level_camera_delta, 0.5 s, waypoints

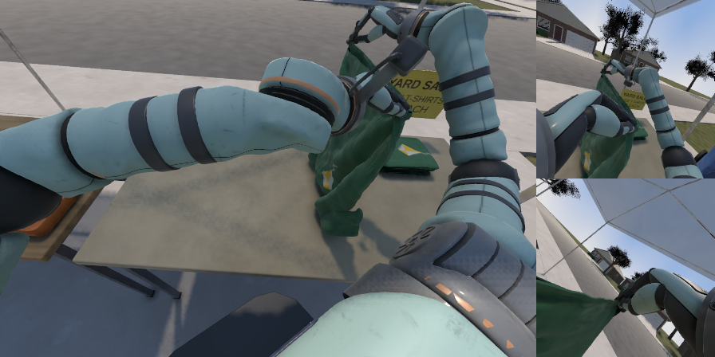R 221 146 587, -44 72 54, -45 -70 56, 0, tips 12 40 103, 19 41 105, 3 38 105. L 201 145 263, 93 36 0, -2 6 -100, 0, tips 11 -36 104, 18 -39 104, 3 -42 107. Base. Head -32 45. Camera 584, 4 77 64, 100 -5 0

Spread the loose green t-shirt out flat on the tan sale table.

R451541502492486494500t507532478i495473483m501487492 L451541501488491503500t507463477i496523485m502516490 B500500500 E500500
